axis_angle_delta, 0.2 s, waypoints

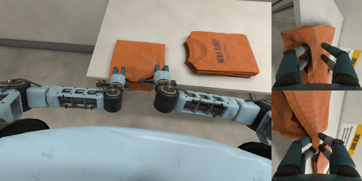R 433 -72 902, 81 0 -58, 58 0 81, 1, tips 18 -7 133, 19 10 133, -19 10 133, -19 -7 133. L 434 115 850, 83 6 -56, 56 3 83, 22, tips 19 19 131, 19 -20 131, -19 -19 131, -19 19 131. Base. Head 6 66. Camera 112 6 1393, 40 4 -91, 10 -99 0

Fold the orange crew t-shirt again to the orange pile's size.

right position: 0.0 0.0 0.0; gripper: 0.0; thumb: 0.0 2.5 -1.5; index: 0.0 -3.7 -2.4; middle: 0.0 -3.6 -2.4; ring: 0.0 3.7 -2.6
left position: -0.2 0.0 -0.3; gripper: 1.3; thumb: 0.0 -0.5 0.0; index: 0.0 0.5 0.0; middle: 0.0 0.5 0.0; ring: 0.0 -0.5 0.0
base: 0.0 0.0 0.0
head: 0.0 -0.1
